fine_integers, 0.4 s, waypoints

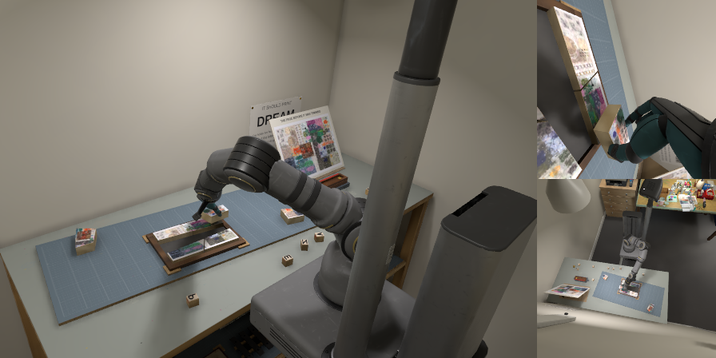R 559 8 83, -2 -52 -85, 100 -4 1, 22, tips 13 15 104, 12 63 105, 5 37 53. Base. Camera -281 602 738, 64 -62 -46, -67 -74 7
55898,819,8328,19564,18678,-5438,2219,1335,1523,10433,1229,6260,10529,523,3743,5338,0,0,0

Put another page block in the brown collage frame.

53509,2704,6950,20057,18195,-5713,729,1268,2320,10334,1346,5382,10448,520,3750,5358,3,3,4
